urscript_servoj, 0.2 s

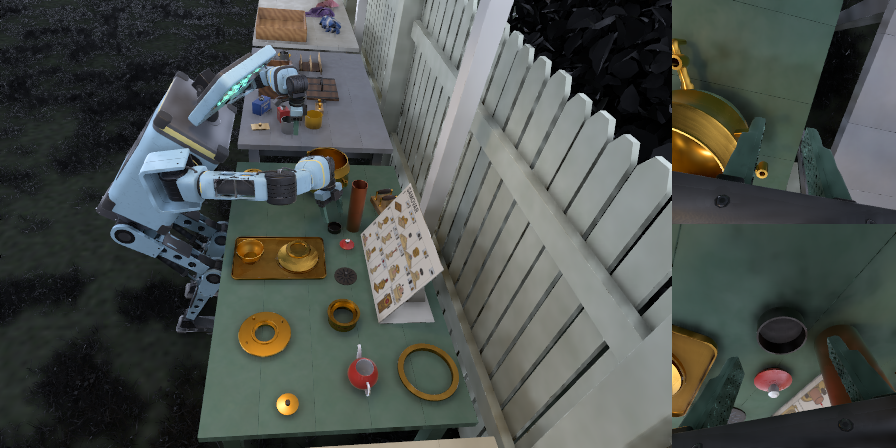R joints 136 18 -112 86 -97 79 -66, 613 -124 69, 24 -24 -94, 71 70 0, 77. L joints 135 55 -80 114 102 -104 61, 467 263 220, 0 0 -100, 0 100 0, 35. Torso joints 272. Base. Camera 418 -1372 1155, 12 73 -67, 99 -8 9
servoj([2.3658, 0.3069, -1.9609, 1.4927, -1.6992, 1.3814, -1.1486]) # right
rq_move(76) # right
servoj([2.3520, 0.9624, -1.3940, 1.9927, 1.7869, -1.8099, 1.0653]) # left
rq_move(175) # left
set_torso([0.272])
set_base([0.000, 0.000, 0.0000])

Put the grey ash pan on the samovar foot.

servoj([2.3244, 0.3076, -1.9787, 1.4646, -1.7306, 1.3472, -1.1574]) # right
